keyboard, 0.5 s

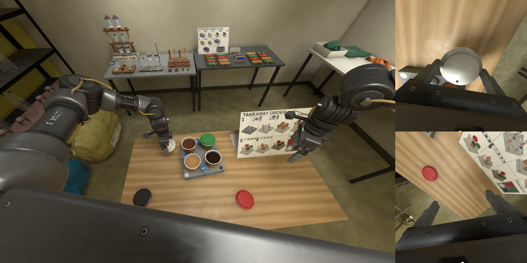R 386 465 270, 0 100 0, 48 0 88, 110. L -181 674 416, 1 100 1, -11 -1 99, 94. Base. Camera 777, 0 80 61, 100 0 0

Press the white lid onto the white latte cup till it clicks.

L> d62 r33 s44 e32 x14
